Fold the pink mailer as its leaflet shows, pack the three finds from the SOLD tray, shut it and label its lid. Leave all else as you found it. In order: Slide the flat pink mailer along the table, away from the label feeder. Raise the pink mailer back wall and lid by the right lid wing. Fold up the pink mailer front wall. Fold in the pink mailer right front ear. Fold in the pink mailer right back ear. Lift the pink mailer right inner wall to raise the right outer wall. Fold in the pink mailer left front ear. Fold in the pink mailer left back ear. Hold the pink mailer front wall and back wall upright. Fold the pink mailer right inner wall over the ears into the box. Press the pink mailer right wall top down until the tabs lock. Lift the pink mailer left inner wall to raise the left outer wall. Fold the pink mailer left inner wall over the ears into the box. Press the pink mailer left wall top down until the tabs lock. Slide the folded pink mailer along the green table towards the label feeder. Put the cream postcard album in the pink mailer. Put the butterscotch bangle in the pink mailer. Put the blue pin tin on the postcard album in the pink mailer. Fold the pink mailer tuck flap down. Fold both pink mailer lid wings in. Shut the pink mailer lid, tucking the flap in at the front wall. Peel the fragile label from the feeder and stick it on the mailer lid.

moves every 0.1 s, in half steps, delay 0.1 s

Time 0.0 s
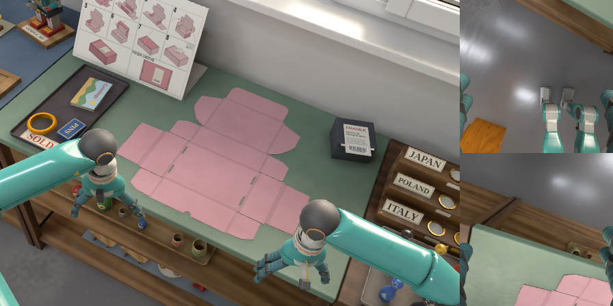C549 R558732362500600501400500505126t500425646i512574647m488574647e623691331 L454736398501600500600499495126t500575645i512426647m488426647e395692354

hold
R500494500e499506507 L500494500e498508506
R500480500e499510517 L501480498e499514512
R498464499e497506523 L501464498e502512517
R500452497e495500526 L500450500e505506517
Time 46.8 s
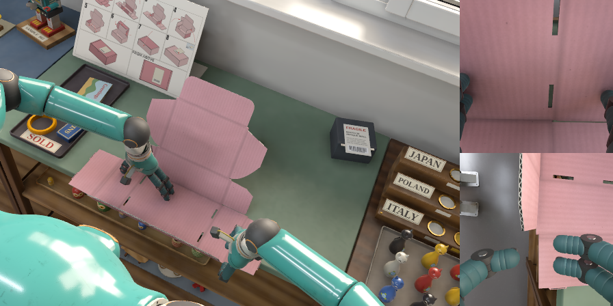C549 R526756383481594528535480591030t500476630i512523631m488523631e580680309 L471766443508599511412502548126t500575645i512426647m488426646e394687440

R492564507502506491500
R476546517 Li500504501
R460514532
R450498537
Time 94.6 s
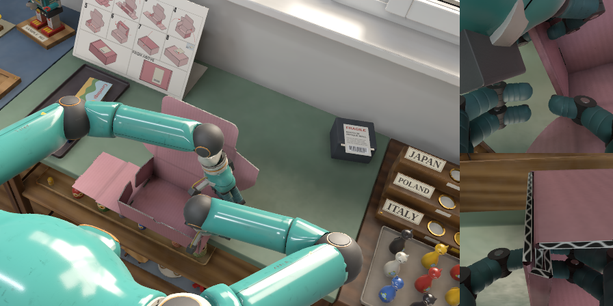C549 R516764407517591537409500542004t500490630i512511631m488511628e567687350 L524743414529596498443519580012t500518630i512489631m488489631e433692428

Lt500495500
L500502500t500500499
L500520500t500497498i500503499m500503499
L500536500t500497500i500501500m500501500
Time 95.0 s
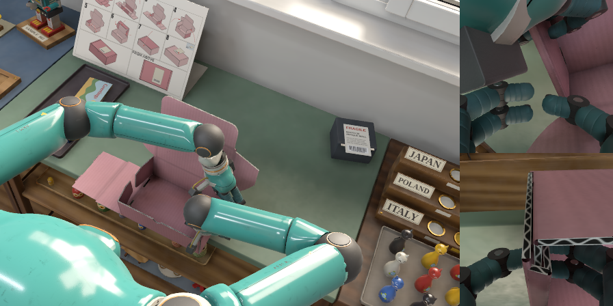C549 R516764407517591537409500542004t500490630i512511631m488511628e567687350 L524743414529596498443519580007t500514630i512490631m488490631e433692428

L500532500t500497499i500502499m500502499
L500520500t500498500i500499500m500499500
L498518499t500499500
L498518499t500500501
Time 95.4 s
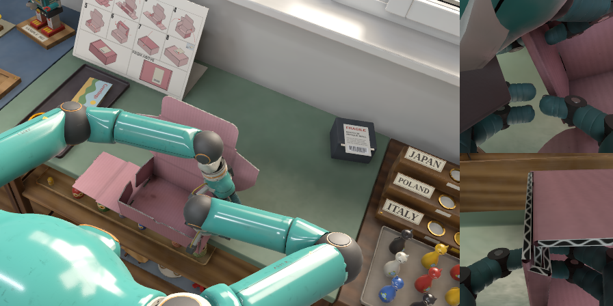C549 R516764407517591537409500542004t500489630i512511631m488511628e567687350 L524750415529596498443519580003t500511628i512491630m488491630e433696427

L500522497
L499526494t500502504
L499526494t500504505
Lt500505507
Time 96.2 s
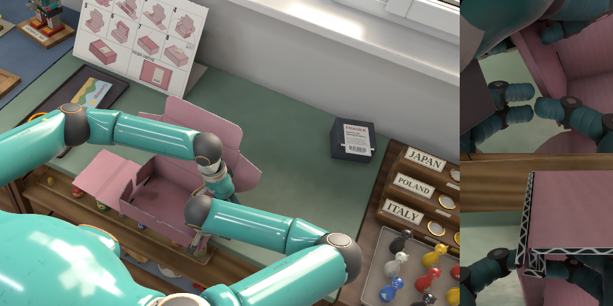C549 R516764406517591537409500542004t500489630i512511631m488510628e567687349 L524751415529596499443518580000t500507625i512490630m488490630e433696427

R499502502t500506497i500499499m500492494 Lt500511511
R499504502t500505497m500493495 Lt500511511
R499506502m500494496 Lt500512511
Rt500504498m500495497 Lt500512511
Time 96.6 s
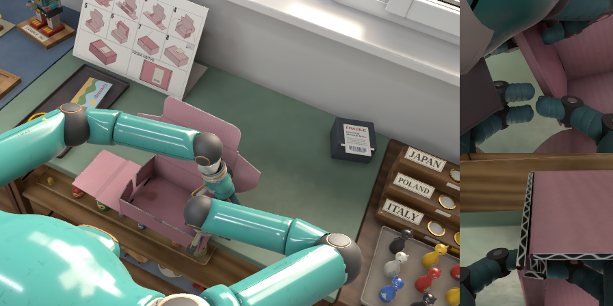C549 R516764407517591537409500542005t500489630i512512631m488510627e567688349 L524750415529596499443518580001t500508627i512490630m488490630e433696427

Ri500499500m500495498 Lt500513511
Rt500504499m500496498 Lt500513511
Lt500514511
Rt500503499m500496499 L498526496t500514511
L498512496t500515511
L498500499497504500500t500515511
Ri500500499 L503500500497512500500t500513510
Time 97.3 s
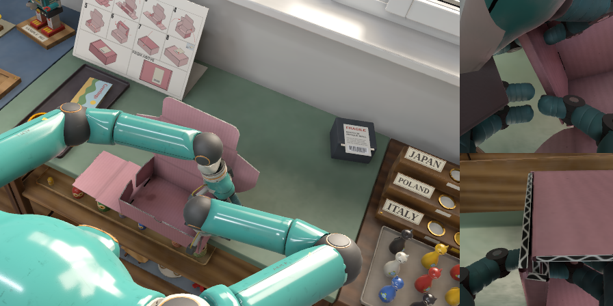C549 R516764407517591537409500542005t500489629i512512631m488510628e567688349 L524749414529596498444519580005t500513631i512490630m488490630e433696427

Rm500496498 L504506501500520500500
L504516501500516500500t500508505
Ri500499500 L500526503t500506503
L500532503t500505501
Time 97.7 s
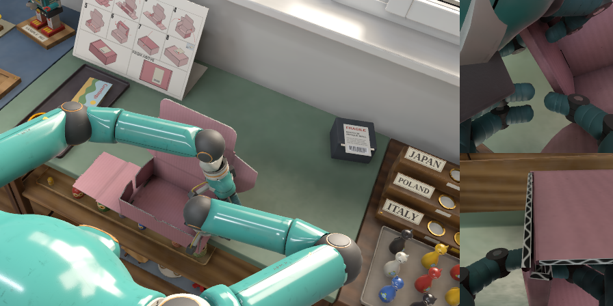C549 R516764407517591537409500542006t500489629i512512631m488511628e567688349 L525748414529596495452519586009t500516635i512490630m488490630e434695427

L499538502t500504501
L498536499t500505503
Lt500505504
hold
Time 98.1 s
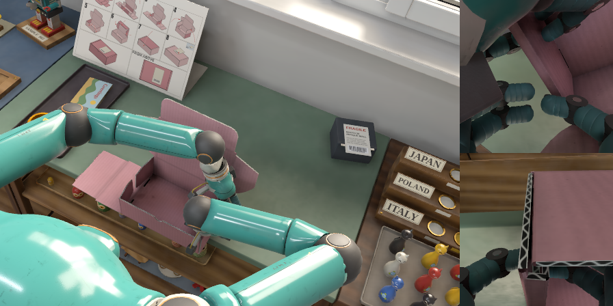C549 R516764407517591537409500542006t500488630i512512631m488510628e567688349 L525750414529596496452518586005t500513630i512490630m488490630e434696427

Lt500506506
hold
L498528496496500499500
L498526496490500490500t500506507
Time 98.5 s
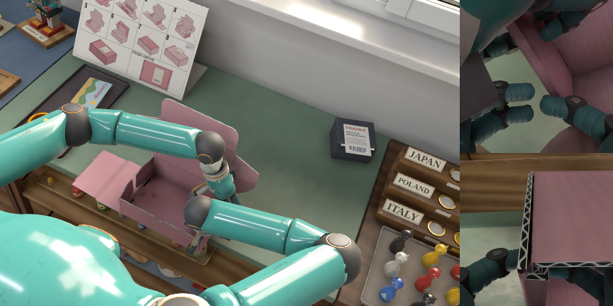C549 R516764407517591537409500542006t500488629i512512631m488510628e567688349 L525750415529596497452518586004t500512629i512490630m488490630e434696427

L495524496485500480500
L494524498483500476500t500506507
L495524496485500478500
L498524496488500486500
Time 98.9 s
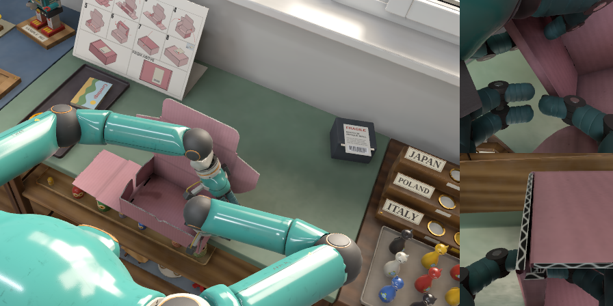C549 R516764407517591537409500542006t500488629i512512631m488510628e567688349 L525749415544589489456532584003t500510629i512490630m488490630e425702430

L499524494
hold
hold
Rt500505498i500498499 L494498495t500512506i500496500m500496500
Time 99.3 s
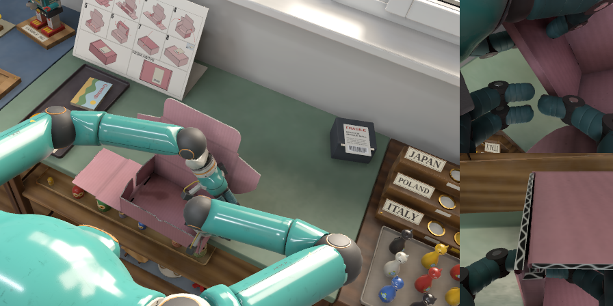C549 R516764406517591537409500542006t500488629i512512631m488510628e567688349 L525749415546588488457534584003t500510629i512490630m488490630e424702430

Rt500508496i500495497m500493495 L487470500t500515506i500495500m500495500e489480511
Rt500511495i500492496m500490494 L475456509495494503500t500513504
Rt500510495 L457454519497488508500t500503499
Rm500489493 L436472523498480516500t500495495
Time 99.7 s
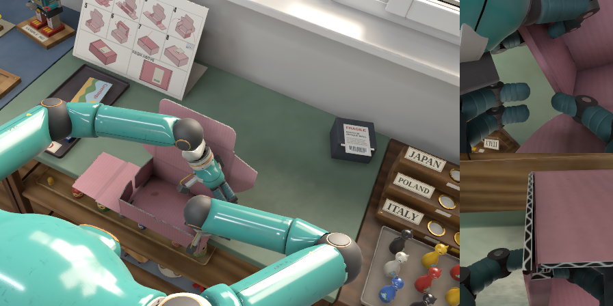C549 R516764407517591537409500542005t500490629i512512631m488511628e567688350 L521743416544589487454535581021t500524635i512486630m488486630e422699432

Rt500507496i500494497m500491495 L421486529498472522500t500493495
Rt500503499i500498499m500497498 L413492533497470523500t500494496
R500500500t500499500i500501500m500501500 L411492532496470525500t500501498i500495500m500495500
R502492501t500498500i500502500m500502500 L410494531495470522500t500511499i500487500m500487500
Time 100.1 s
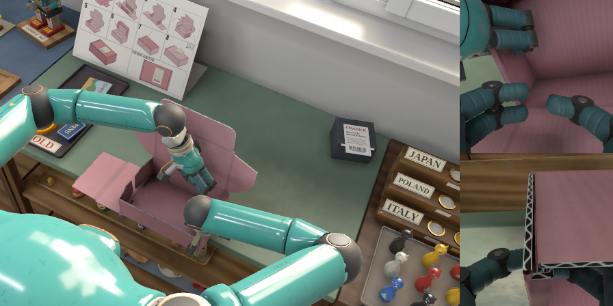C549 R516764407517591537409500542005t500489629i512512631m488511629e567688350 L503739423532594494434527570015t500517630i512485630m488485630e412694437

R502482504497500500500t500496500i500503500m500503500e502480504 L408496529495474519500t500515501i500484500m500484500
R505470507485502506500t500496500i500504499m500504500e501464508 L402504527494482511500i500488500m500488500e417490511
R507460511473506512500t500487501i500510499m500511501 L396512525490488503500
R506450515468508515500t500490501i500508499m500508501 L393514523488492499500
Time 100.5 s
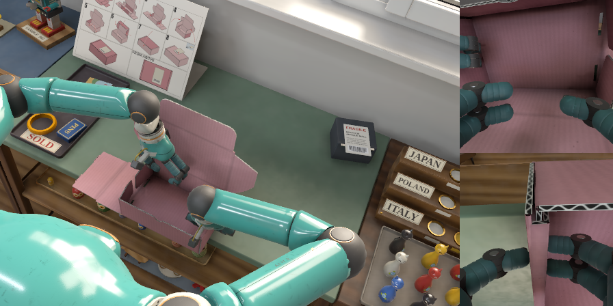C549 R517758408514595527410500544017t500483630i512517631m488517629e567681351 L479739430523597494420523555044t500531630i512470631m488470631e392691440

R504444518466502517500t500501500i500498500m500498501 L393512523490492497500
R493448522469484514500i500494500m500494501 L395512524490492497500t500500499
R479458527474464510500 L393514523488492499500
R458476531483438505500 L394516521491492498500
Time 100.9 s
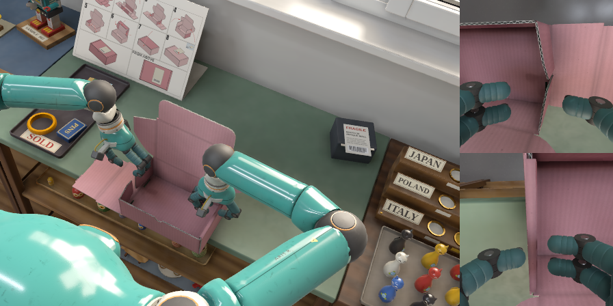C549 R515747412503600506406500534016t500483630i512516631m488516631e564674356 L456741435526596488417529548046t500532630i512469631m488469631e366690436

R442492531492418501500 L400518520492494497500
R441508530494416501500 L413526513491496495500
R448522527494428501500e455512544 L429536505494498495500
R469560516497456500500e468528528 L436544500495500493500
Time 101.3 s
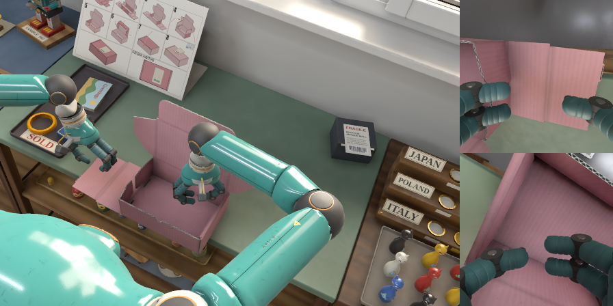C549 R505747418500600501402500482014t500484630i512515631m488515631e557675364 L439746438530594484416534543046t500532629i512469631m488469631e351687429

R491592505e483548512 L442540500496500492500
R500600497 L464526500
R501586498 L489508501
R502558501
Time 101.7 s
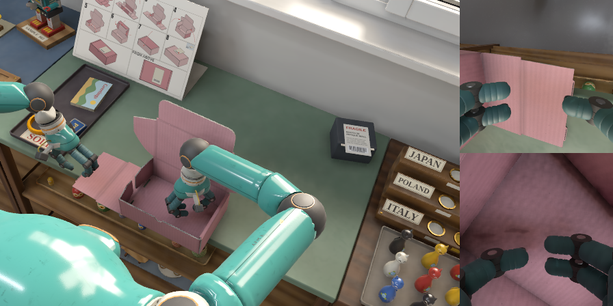C549 R502765419500600500405500470014t500484630i512515631m488515631e552684368 L429752438534593482418538543046t500532629i512469631m488469631e341685422

R500534500
R500522500
R500524497
R501524498t500498501
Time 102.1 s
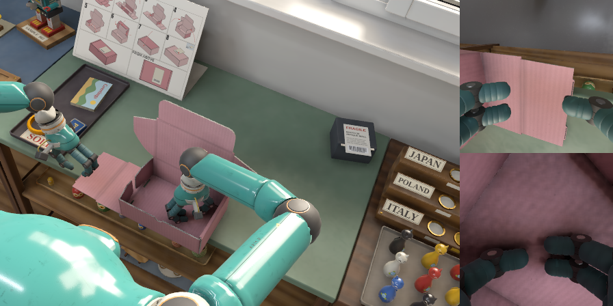C549 R502771420500600501405500470013t500484628i512515629m488514629e551689368 L429752438533593483418538543046t500532629i512469631m488469631e341685422

R501524498t500501500i500498500m500498500
Rt500504498i500496499m500496499
Rt500508497i500494498m500494498
Ri500495499m500495499
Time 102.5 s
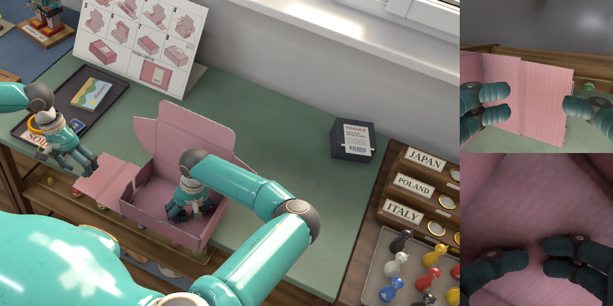C549 R501771420500600501405500470007t500487625i512512626m488511627e551690368 L429753438533593482418538543046t500532629i512469631m488469631e341685422

Rt500503500i500497501m500497501
Rt500500503i500500503m500500503 L503498502
Rt500498504i500502504m500502504
Rt500497504i500503504m500503504
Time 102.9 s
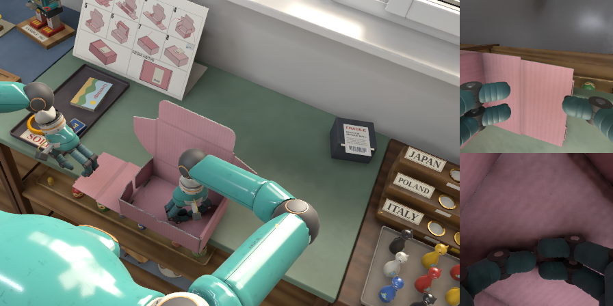C549 R501772420499600501405500470001t500491624i512509626m488509626e551690368 L429752438533593483418538543046t500532629i512469631m488469631e341685422

Rt500495504m500504504
Ri500504504
Rt500494504
R507518498i500504504m500505504 L500526503
R507520498t500494504 L496568502500498500500e504526498
R507522498i500504504 L494590501e505538497
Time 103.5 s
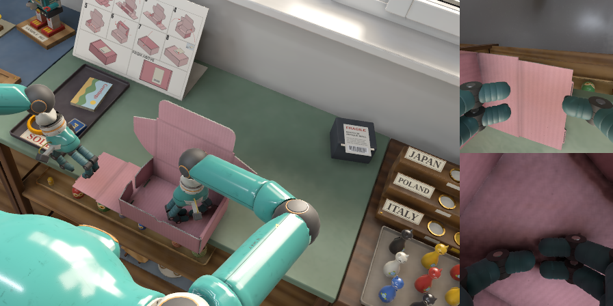C549 R502771420500600501405500470003t500490625i512510626m488510627e551690368 L429759438533593483418538542046t500532629i512469631m488469631e341688422

R505524497 L496582502e507538498
Ri500504504 L503560500
L514534496
R504524498t500495504 L530524488
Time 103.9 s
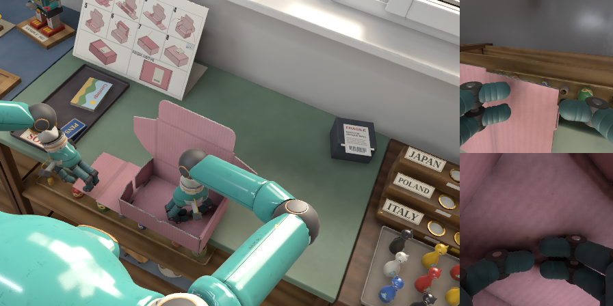C549 R502771420500600501405500470004t500489625i512510626m488510626e551690368 L428770438533593484417537542041t500528623i512469631m488469631e342693422

L546516480t500506508
R504524498 L550498476t500504510
L540470473t500502511
L540442475t500500511
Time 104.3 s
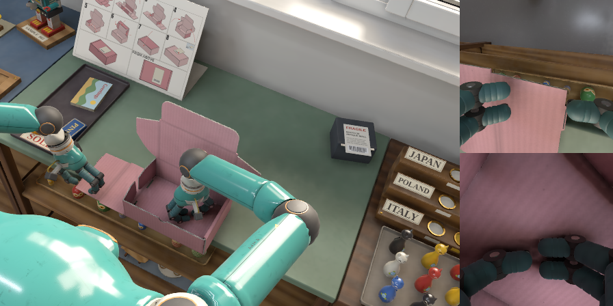C549 R502771420500600501405500470005t500488625i512510626m488510626e551690368 L433768436532594485416535542049t500535625i512469631m488469631e345695423

L547420489t500499505
L559408496t500498499
L570416492t500498497
L582430483t500498497
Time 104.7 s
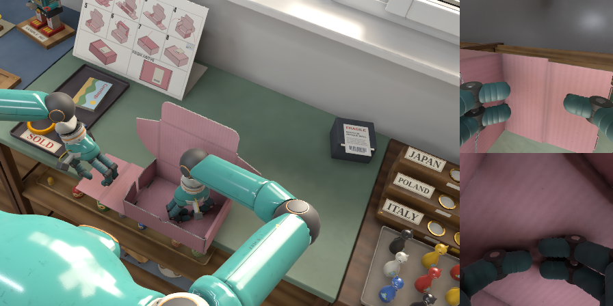C549 R502771420500600501405500470005t500488625i512510626m488510626e551690368 L444751432533593483417537542047t500533632i512469631m488469631e350692427

L590444477
L596460472
L599476468e598508531
L569484491
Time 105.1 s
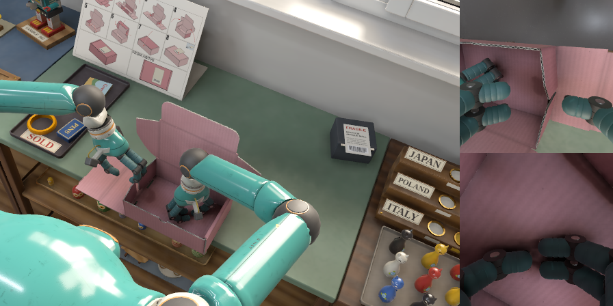C549 R502771420500600501405500470005t500488625i512510626m488510626e551690368 L466740425533593483417537542046t500532630i512469631m488469631e372693437

L515482532
L464484558500498497500
L430492557497498495500
L412502543495500491500
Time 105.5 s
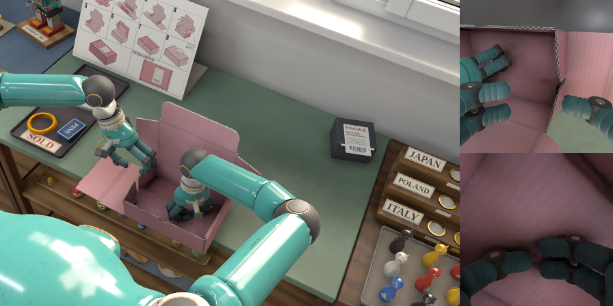C549 R502771420500600501405500470005t500488625i512510626m488510626e551690368 L462736434535592482418539541046t500532630i512469631m488469631e367690436

L405510530494500488500
L413514520493500487500
L426516516491500485500
L435516515492500484500
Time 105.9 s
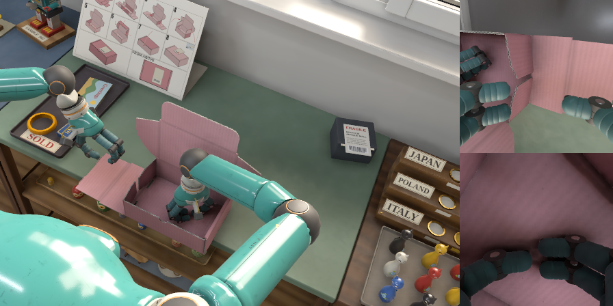C549 R502771420500600501405500470005t500488625i512510626m488510626e551690368 L443738439544587478422549539046t500532630i512469631m488469631e347688427

L438514514492500484500
L452510513494500488500
L478506508
hold
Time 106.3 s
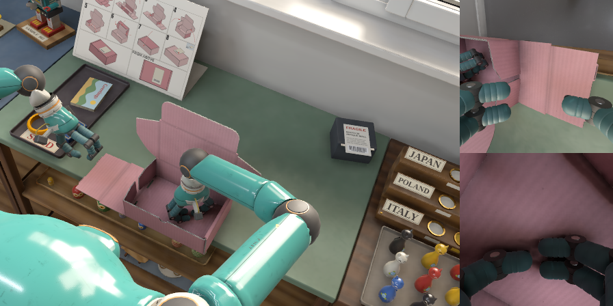C549 R502771420500600501405500470005t500488625i512510626m488510626e551690368 L433740441552582475427557537046t500532630i512469631m488469631e339685420

hold
hold
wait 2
L500504500
hold
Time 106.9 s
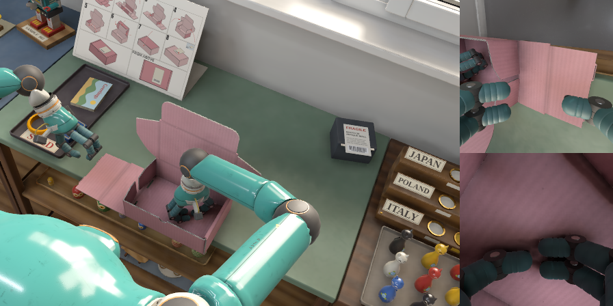C549 R502771420500600501405500470005t500488625i512510626m488510626e551690368 L434740441551582475427557537046t500532630i512469631m488469631e338685420

L499504502
hold
hold
L492546497504500511500e505506504
L483590492510500523500e511518506
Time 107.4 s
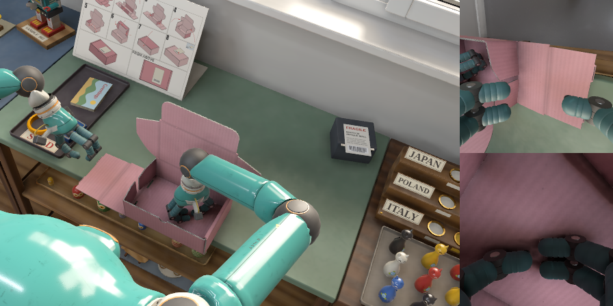C549 R502771420500600501405500470005t500488625i512510626m488510626e551690368 L433741440551582475427557537046t500532630i512469631m488469631e338685420

L480606489512500527500
L481602492511500524500
L487592494508500516500
L493574499
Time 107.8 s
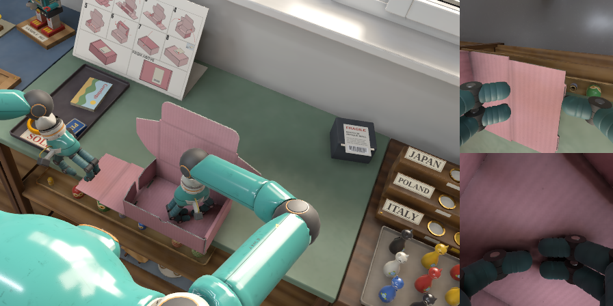C549 R502771420500600501405500470005t500488625i512510626m488510626e551690368 L429762439536591481418541541046t500532630i512469631m488469631e341691421

L507548498
L519524492
L531506489
L536498483
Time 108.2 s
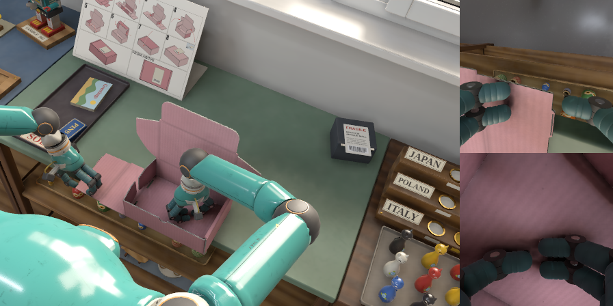C549 R502771420500600501405500470005t500488625i512510626m488510626e551690368 L431772437534593483417538541045t500532630i512470630m488470630e344699422

L526472483
L516442487m500499501
L528420494
L549412496
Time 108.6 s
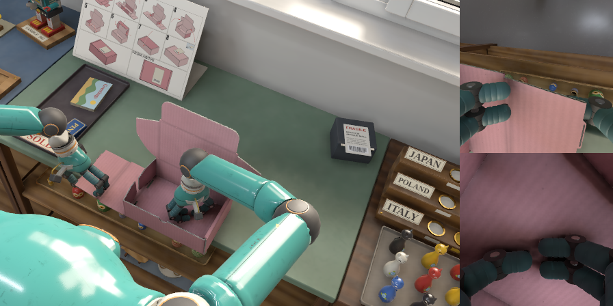C549 R502771420500600501405500470005t500488625i512510626m488510626e551690368 L435766434534593483417538541046t500532630i512469630m488469630e345697423

L566414494t500500499
L577422490e560488540
L586436481500500500500t500499499
L594450475
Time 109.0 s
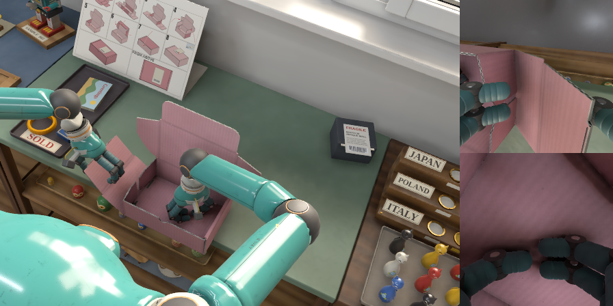C549 R502771420500600501405501470005t500488625i512510626m488510626e551690368 L451746431534593483417538541047t500533630i512469630m488469631e359693432

L600468470
L594480475t500498500
L547484509
L494484546
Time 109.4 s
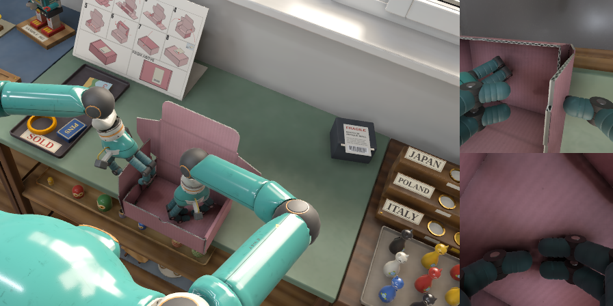C549 R502771420500600501405500470005t500488625i512510626m488510626e551690368 L470739425533593483417537541046t500532629i512469630m488469631e376695437

L449488559498498496500
L422496550496500492500
L407506536495500491500
L406514525494500488500
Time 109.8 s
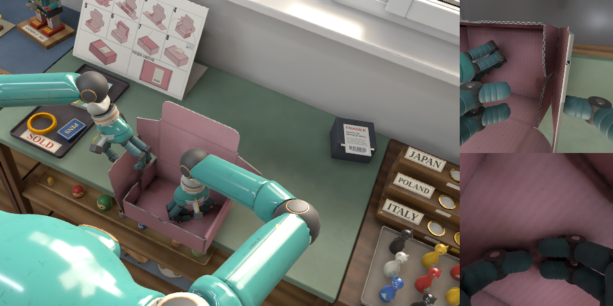C549 R502771420500600501405500470005t500488625i512510626m488510626e551690368 L458736436537591482418541540045t500531629i512469630m488469631e360692433

L418516517494500485500t500501500
L430514514492500484500e425480456
L435514515491500485500e435478459
L440514514491500485500
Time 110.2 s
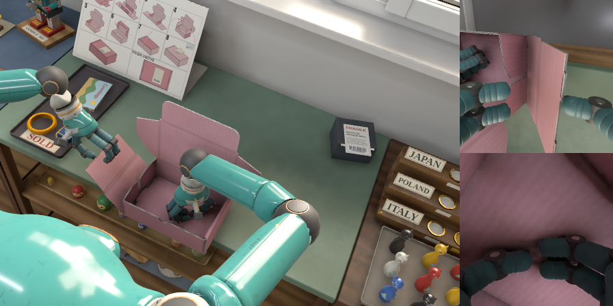C549 R502771420500600501405500470005t500488625i512510626m488510626e551690368 L441739439547585477424552538046t500532629i512469630m488469631e343688423

L463510509495500491500
hold
hold
hold
